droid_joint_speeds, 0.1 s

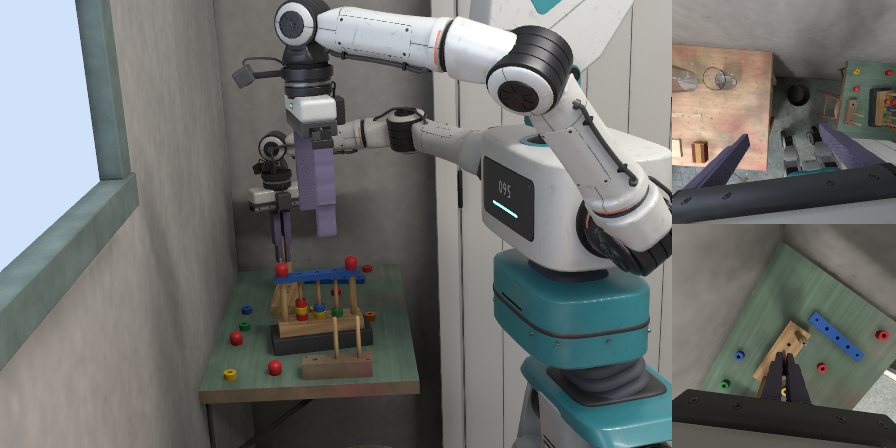R joints 105 74 -114 57 -81 84 -120, 426 -647 101, 0 0 -100, -98 -19 0, 7. L joints 144 14 -125 65 -36 99 -141, 473 121 415, 0 0 -100, 0 -100 0, 128. Torso joints 385. Base. Camera 674 1291 750, -18 -94 -28, -98 21 -6

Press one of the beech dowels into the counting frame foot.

[-0.05, 0.06, -0.02, 0.02, -0.03, -0.09, 0.01, 1.00, 0.01, 0.01, 0.00, 0.02, 0.00, 0.00, 0.01, 0.00, 0.000, 0.000, 0.000, 0.00]
